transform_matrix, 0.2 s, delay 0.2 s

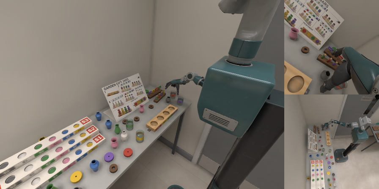R 479 -443 177, 18 2 -98, 98 10 18, 96, tips 15 -12 123, 23 106 124, 6 106 125, -10 40 66, -22 39 60. Base. Camera 9 539 780, 54 -65 -53, -76 -65 3
matrix: -0.102 0.979 0.178 0.479 0.995 0.100 0.020 -0.443 0.002 0.179 -0.984 0.177; gripper: 0.096; thumb: 0.015 -0.012 0.123; index: 0.023 0.106 0.124; middle: 0.006 0.106 0.125; ring: -0.010 0.040 0.066; little: -0.022 0.039 0.060
base: 0.000 0.000 0.000

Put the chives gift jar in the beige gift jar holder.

matrix: 0.001 1.000 0.014 0.430 1.000 -0.001 0.012 -0.478 0.012 0.014 -1.000 0.155; little: -0.021 0.039 0.060
